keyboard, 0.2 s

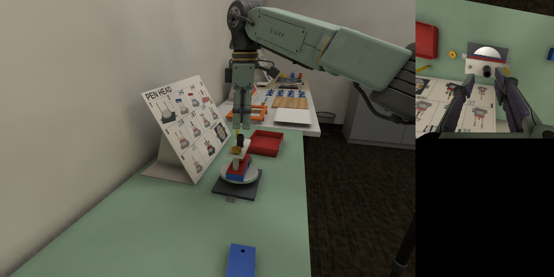R 90 190 593, 0 100 1, -20 1 -98, 38. Camera 1186, -1 38 92, 100 2 0

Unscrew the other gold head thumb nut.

> a12 f5 s28 k1 e19
